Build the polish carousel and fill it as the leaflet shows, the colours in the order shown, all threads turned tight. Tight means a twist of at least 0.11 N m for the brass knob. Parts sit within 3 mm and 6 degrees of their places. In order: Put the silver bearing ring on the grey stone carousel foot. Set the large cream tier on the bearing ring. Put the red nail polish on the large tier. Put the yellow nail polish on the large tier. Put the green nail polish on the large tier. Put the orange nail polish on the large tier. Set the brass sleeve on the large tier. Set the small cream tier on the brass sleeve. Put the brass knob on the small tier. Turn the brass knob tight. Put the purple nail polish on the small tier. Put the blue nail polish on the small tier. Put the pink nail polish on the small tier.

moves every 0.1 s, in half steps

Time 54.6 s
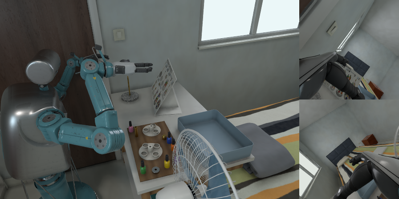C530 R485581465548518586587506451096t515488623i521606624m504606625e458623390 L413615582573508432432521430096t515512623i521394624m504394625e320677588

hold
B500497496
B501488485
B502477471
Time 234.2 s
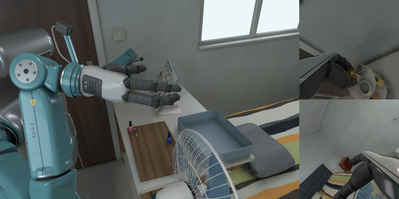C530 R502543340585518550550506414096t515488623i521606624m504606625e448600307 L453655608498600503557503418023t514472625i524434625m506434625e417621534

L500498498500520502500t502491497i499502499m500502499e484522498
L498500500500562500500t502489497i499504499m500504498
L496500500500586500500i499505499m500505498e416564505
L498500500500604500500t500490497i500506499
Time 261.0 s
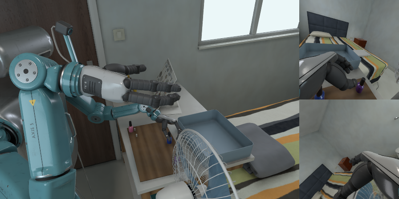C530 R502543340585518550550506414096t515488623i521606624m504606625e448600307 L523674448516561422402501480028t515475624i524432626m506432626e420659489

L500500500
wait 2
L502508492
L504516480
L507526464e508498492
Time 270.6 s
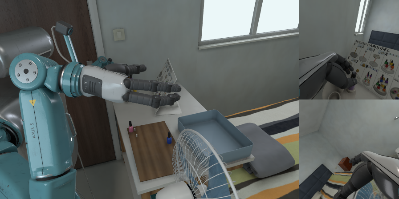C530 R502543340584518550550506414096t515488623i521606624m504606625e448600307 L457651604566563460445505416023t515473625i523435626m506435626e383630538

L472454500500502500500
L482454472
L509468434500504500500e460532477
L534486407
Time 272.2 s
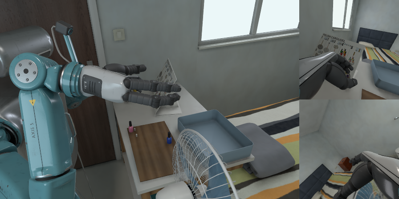C530 R502543340585518550550506414096t515488623i521606624m504606625e448599307 L483650534561563452437502423028t515474625i523432626m506432626e376653519

L544538403
L544538405498504500500
L544540405
L544544407500504500500
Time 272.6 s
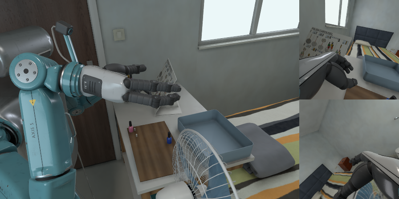C530 R502543340585518550550506414096t515488623i521606624m504606625e448599307 L493658513560562449435501424028t515474625i523432626m506432626e382660509

L542546407500504500500
L542546407498504500500
L542548407498504500500
L539544415
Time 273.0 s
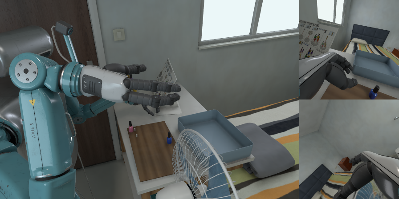C530 R502543340585518550550506414096t515488623i521606624m504606625e448599307 L501666496558562447433500426028t515474625i523432626m506432626e389665496

L533538427500502500500
L525528444500502500500e517508470
L515518466e508502492
L506510484e504500502
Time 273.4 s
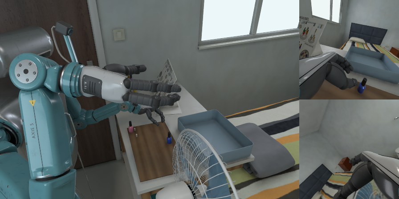C530 R502543339585518550550506414096t515488623i521606624m504606625e448600307 L507674482557562446432500427028t515474625i523432626m506432626e393667489

L502504494498502500500e502500502
L502502498e502500500
L502500500500500500500
hold
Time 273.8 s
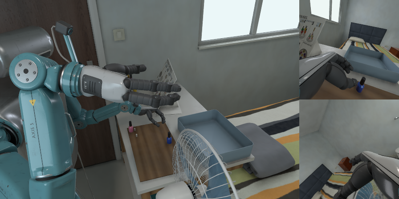C530 R502543340584518550550506414096t515488623i521606624m504606625e448600307 L508675481557562446431500428028t515474625i523432626m506432626e393667489

hold
L506508492
L514516484
L524526476e518498500
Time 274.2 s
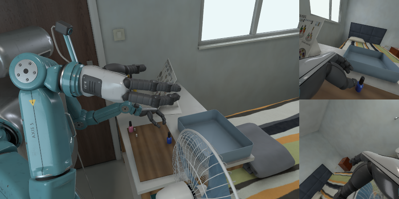C530 R502543340585518550550506414096t515488623i521606624m504606625e448600307 L509676479557562446431500427028t515474625i523432626m506432626e394668487

L533532471e524496502
L532532473e524494502
L526526474e522494502
L518520480e516496498
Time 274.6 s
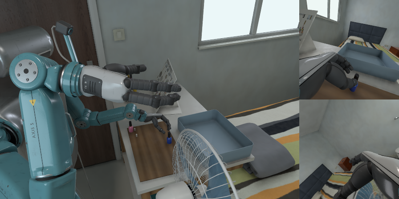C530 R502543340585518550550506414096t515488623i521606624m504606625e448600307 L515682473557562446431500428028t515474625i523432626m506432626e399666488

L514518484t500495500i500504500m500504500e512500492
L512514488t500493500i500507500m500506500e512500494
L512512490t500493500m500506500e510498500
Lt500494499i500507499m500506499
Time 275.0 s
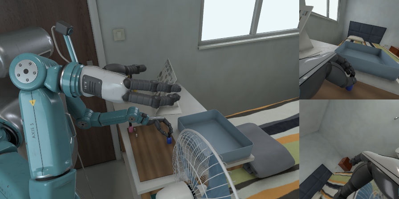C530 R502543339585518550550506414096t515488623i521606624m504606625e448600307 L518686470557562446431500427016t515468625i524438626m506437626e402666487

L502502498t500494499i500507499m500506499
Lt500499500i500506500m500506500
Lt500496499i500501500m500501500
Lt501490497i499502498m500502498
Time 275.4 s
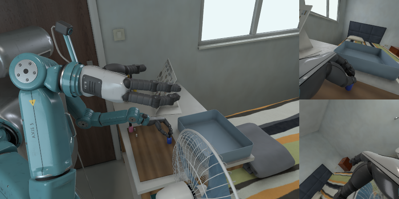C530 R502543340585518550550506414096t515488623i521606624m504606625e448600307 L519686470557562446431500427012t515468625i524442626m507441626e402666487

Lt502485495i499504498m499504497
Li499505498
Lt501487496i499507498m499507497
hold
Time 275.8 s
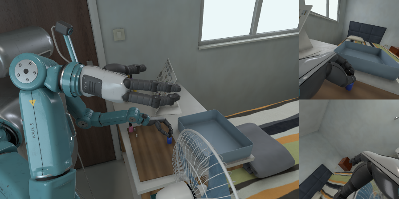C530 R502543340584518550550506414096t515488623i521606624m504606625e448600307 L519686470557562446431500427010t515465624i524441625m506440625e402666487

hold
L498486502
L494470508
L483450530500494500500
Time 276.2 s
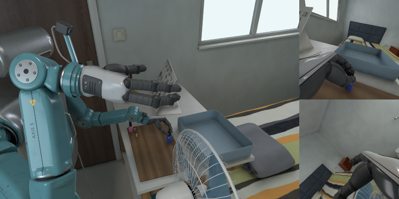C530 R502543340584518550550506414096t515488623i521606624m504606625e448600307 L518683471557562446431500427009t515465624i524442625m506440625e402666488

L469438549500490500500
L457434565500488500500
L451436575500486500500
L449440579500486500500e465490545
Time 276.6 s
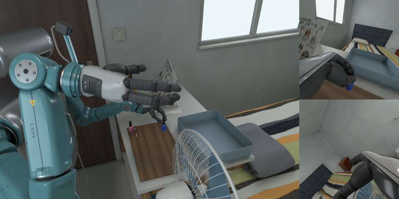C530 R502543340584518550550506414096t515488623i521606624m504606625e448600307 L511671482561562450437500423009t515465624i524442625m506440625e396665494

L449442579500486500500e465488549
L449440581500486500500
L449440581500486500500
L449442581500486500500
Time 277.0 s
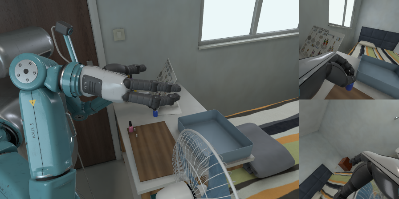C530 R502543340584518550550506414096t515488623i521606624m504606625e448600307 L500659499566562457445500416009t515465624i524442625m506440625e389663504

L449444581500486500500
L449446583500486500500
L447450585500486500500
L445456585500486502500
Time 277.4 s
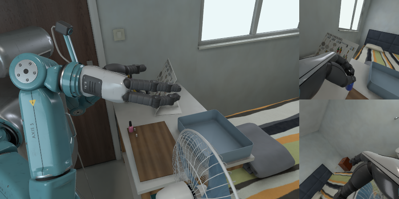C530 R502543340584518550550506414096t515488623i521606624m504606625e448600307 L488646519571561465455500411009t515465624i524442625m506440625e382659512

L445460587500484500500
L444464589500484500500e464478525
L442470591500484500500
L442476591500484500500
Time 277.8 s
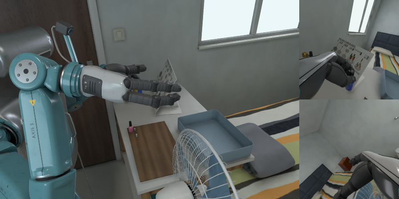C530 R502543340584518550550506414096t515488623i521606624m504606625e448600307 L476638538574561472465500406009t515465624i524442625m506440625e375654517

L442482591500484500500
L442486593502484502500
L440492595502484502500
L440500595500484500500
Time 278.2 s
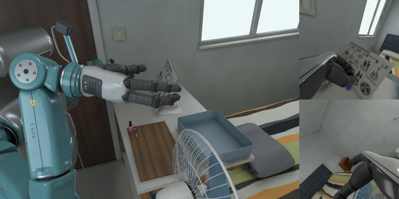C530 R502543340584518550550506414096t515488623i521606624m504606625e448600307 L464635558576562481476500403009t515465624i524442625m506440625e369652518

L440506593500482500500
L440510593500482500500e478492504
L440514593502484500500
L440516593502484500500
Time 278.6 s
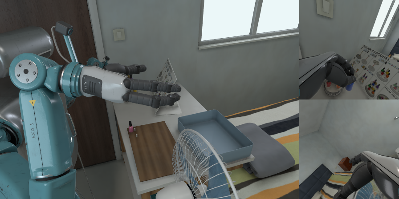C530 R502543340584518550550506414096t515488623i521606624m504606625e448600307 L451637578578562490487500401009t515465624i524442625m506440625e365650519

L442516593500484500500
L444516593500486500500
L450520591500486500500
L473528576500486500500
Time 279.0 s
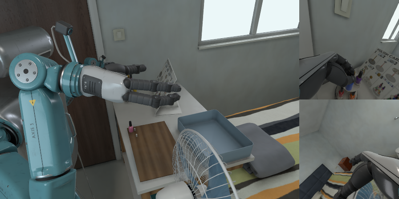C530 R502543340584518550550506414096t515488623i521606624m504606625e448600307 L440641598579561498497499400009t515465624i524442625m506440625e364647522

L499532556502488502500
L515526530
L518516510
L512506500
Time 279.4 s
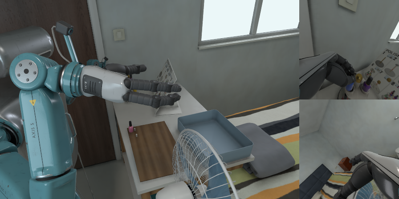C530 R502543340584518550550506414096t515488623i521606624m504606625e448600307 L441646606578562502502500400009t515465624i524442625m506440625e368647524

L506502498
L502502500
hold
L500500500
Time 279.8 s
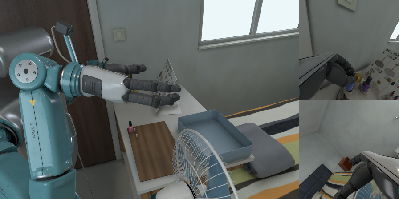C530 R502543340585518550550506414096t515488623i521606624m504606625e448600307 L442646606578562502503500400009t515465624i524442625m506440625e368647524

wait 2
L502500500502500500500
L504502500504500502500t500487496i498507497m500506498
L506506498506500502500
L506508498508500502500
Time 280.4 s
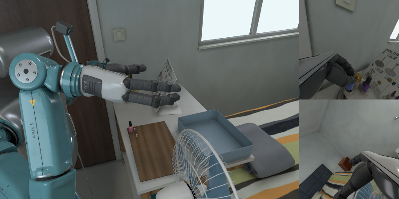C530 R502543340585518550550506414096t515488623i521606624m504606625e448600307 L443647606578563504503503400009t514465624i523442625m506440625e368647523

L504508498506500502500
L500510500
L500512500
L500512500
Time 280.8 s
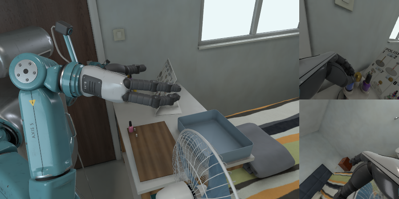C530 R501543339585518550550506414096t515488623i521606624m504606625e448600307 L443649606577563506503506400009t514465624i523443625m506440625e368648522

L500514500
L500500500
hold
L502500502
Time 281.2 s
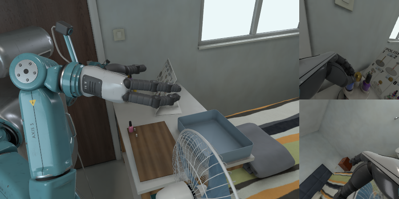C530 R502543340584518550550506414096t515488623i521606624m504606625e448600307 L443649606577563506503506400009t514465624i523443625m506440625e368648522

hold
hold
hold
L502496500
L502490500
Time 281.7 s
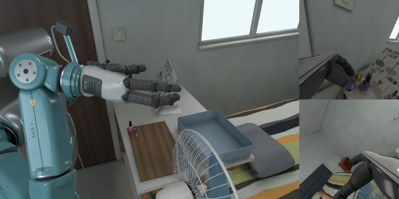C530 R502543340585518550550506414096t515488623i521606624m504606625e448600307 L443648606577563505503505400009t514466624i523443625m506440625e368648522

L500490500
L500492500
Li499506499
L500498500
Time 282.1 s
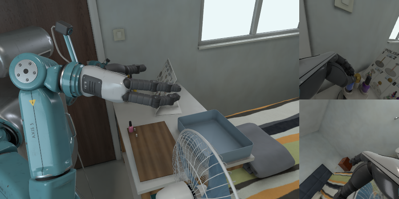C530 R502543340585518550550506414096t515488623i521606624m504606625e448600307 L443647606577563505503505400010t514465624i523442625m506440625e368648523

hold
hold
L500500500500500502500
L500502500498500506500
L502502500498500508500
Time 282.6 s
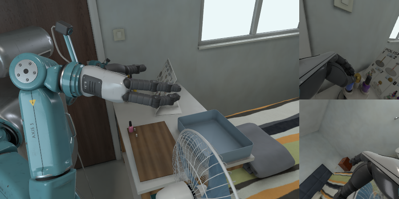C530 R502543340585518550550506414096t515488623i521606624m504606625e448600307 L443647605576565505502505400009t514465624i523442626m506440625e368647524

L502504502498500508500
L500506502
L500510500498500502500
L500512498
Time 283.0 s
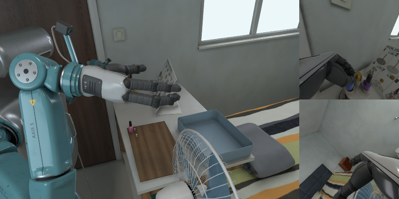C530 R502543340584518550550506414096t515488623i521606624m504606625e448600307 L443649606574568504502504400009t514465624i523442626m506440625e369646524

L500512500
L500500500
hold
hold
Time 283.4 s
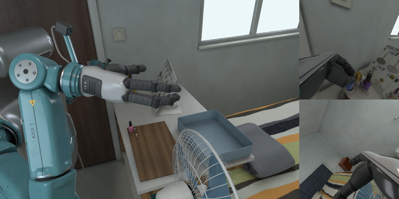C530 R502543339585518550550506414096t515488623i521606624m504606625e448600307 L443649606574568504502504400009t514465624i523443626m506440625e369646524

hold
hold
hold
L500494500
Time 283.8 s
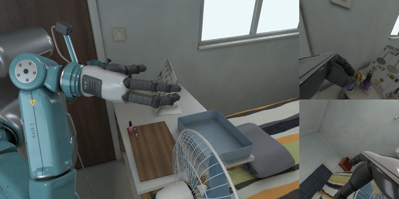C530 R502543340585518550550506414096t515488623i521606624m504606625e448600307 L443649606574568504502503400009t514465624i523443626m506440625e369646524

L500490500
L500488500
L500492500
hold
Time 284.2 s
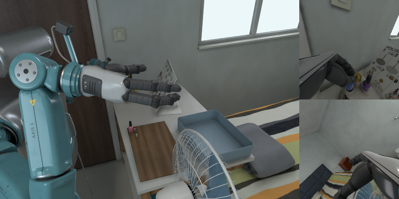C530 R502543340585518550550506414096t515488623i521606624m504606625e448600307 L443647606574568504502503400009t514465624i523443626m506440625e369646525

Lt502487496i499506497
hold
hold
hold
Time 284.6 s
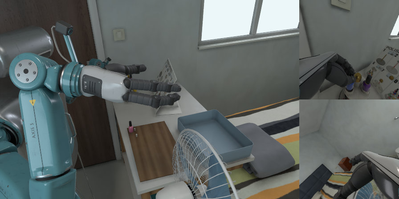C530 R502543340585518550550506414096t515488623i521606624m504606625e448600307 L443647606574568504502503400009t514465624i523443625m506440625e369646525

hold
L502504502502500498500
L502508502
L500512500500500498500
L500512500
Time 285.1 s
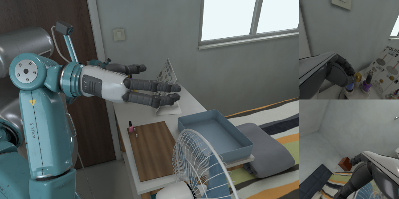C530 R502543340584518550550506414096t515488623i521606624m504606625e448600307 L443648606574567505502504400009t514465624i523443625m506440625e369647524

L500512500
L500514500
L500500500
hold
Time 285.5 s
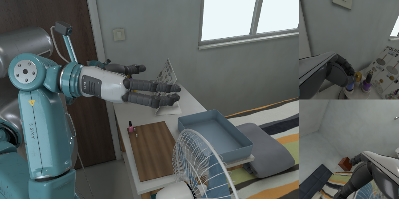C530 R501543339585518550550506414096t515488623i521606624m504606625e448600307 L443649606575566505502504400009t515466624i523443625m506440625e369647524

hold
hold
hold
hold
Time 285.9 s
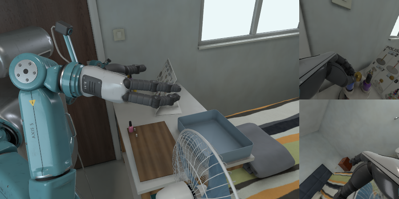C530 R502543339585518550550506414096t515488623i521606624m504606625e448600307 L443649606574567504502504400009t515466624i523443625m506440625e369647524

L502496500
L502490500
L500488500
L500492500
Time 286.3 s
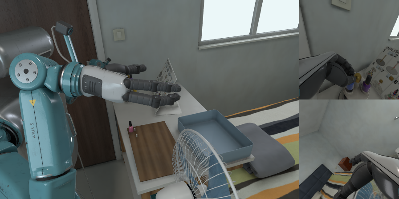C530 R502543340585518550550506414096t515488623i521606624m504606625e448600307 L443647606574567504502504400009t515466624i523443625m506440625e369646525

hold
hold
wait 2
L498502498502500502500
L498504498502500504500
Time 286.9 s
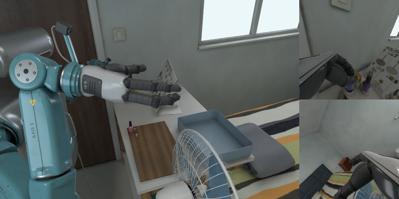C530 R502543340585518550550506414096t515488623i521606624m504606625e448600307 L443647606574567505502505400009t515466624i523443625m506440625e369646525

L498508498
L500508500
L500510500
L500510500
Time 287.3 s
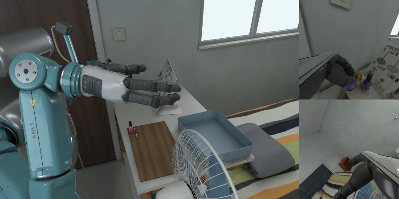C530 R502543340584518550550506414096t515488623i521606624m504606625e448600307 L443649606573568505502505400009t515466624i523442625m506440625e369647524

L500510500
L500508500
L500508500
L500506500
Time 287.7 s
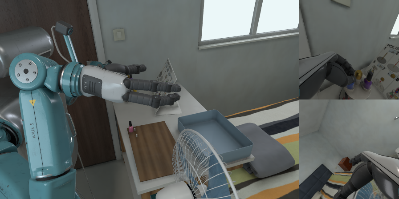C530 R502543340585518550550506414096t515488623i521606624m504606625e448600307 L443651606573568505502505400009t515466624i523442625m506440625e369647523

L500504500
hold
hold
hold
L500498500t500493498i500503499m500503498
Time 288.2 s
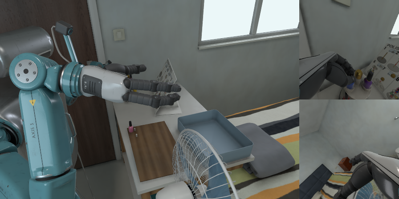C530 R502543340585518550550506414096t515488623i521606624m504606625e448600307 L443651606573568505502505400009t515466624i523442625m506440625e369648523

Lt501500500i500501500m500501500
Lt500501500i500499500m500499500
Lt500501500i500498500m500498500
Lt500502500i500498500m500497500
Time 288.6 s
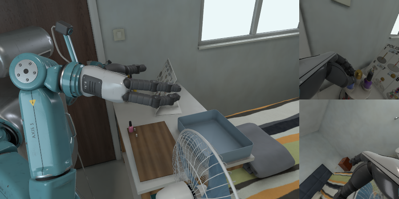C530 R502543340585518550550506414096t515488623i521606624m504606625e448600307 L443651606573568505502505400014t515468625i524440625m506439625e369648523

Lt500502500i500497500m500497500
Lt500504500i500496500m500497500
Li500496500
Li500497500
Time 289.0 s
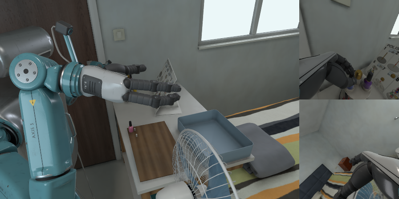C530 R502543340585518550550506414096t515488623i521606624m504606625e448600307 L443651606573568505502505400021t515471625i524436625m506435625e369648523

L500492500m500499500
L500478500
L502460498
L502440494
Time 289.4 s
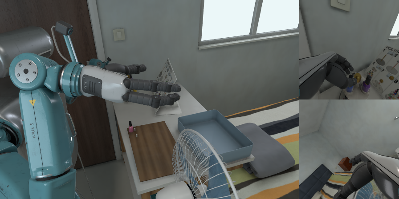C530 R502543340585518550550506414096t515488623i521606624m504606625e448600307 L443645605573568505502505400022t515472625i524435625m506435625e369646525

L508436482498498500500t500503500i500497500m500497500
L521444460498494500500
L535470437500490500500
L543502419500486498500
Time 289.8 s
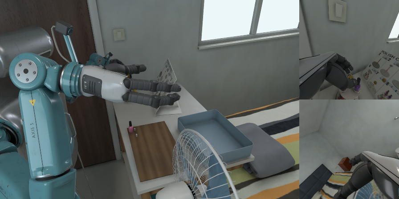C530 R502543340585518550550506414096t515488623i521606624m504606625e448600307 L447636598573568508507504400028t515474625i524432625m506432625e371645526

L548528409498486498500e511540462
L550538407498484498500e515540458
L546540405498484498500e521540454
L542540403498484498500e525542448
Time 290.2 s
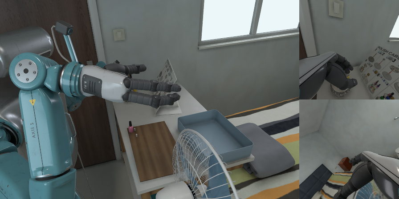C530 R502543340585518550550506414096t515488623i521606624m504606625e448599307 L457642579573567516519504402028t515475625i524432625m506432625e374654517

L536540401498484498500e525540444
L530542398498484498500e523538440
L524540398500484498500e519536436
L518540398500486500500e517532434
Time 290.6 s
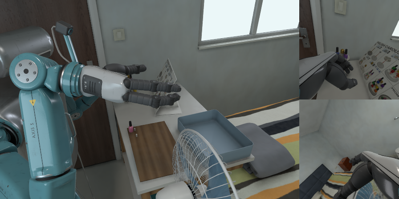C530 R502543340585518550550506414096t515488623i521606624m504606625e448600307 L464652555571566526532503405028t515475625i524432625m506432625e379662504

L512540396498486500500e513528430
L508540396498486498500e509526426
L506540396498486498500e501518442
L504540396498488500500e495510464
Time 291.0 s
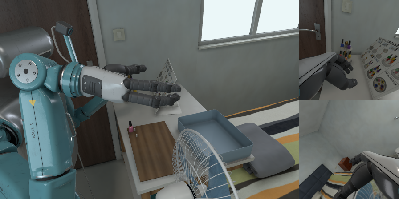C530 R502543339585518550550506414096t515488623i521606624m504606625e448600307 L465660533569565532542501409028t515475625i524432625m506432625e381668490

L500540398500488500500e494504480
L496542398500488500500e497506468
L494540406498488500500e501510452
L493532420498490500500e503508446
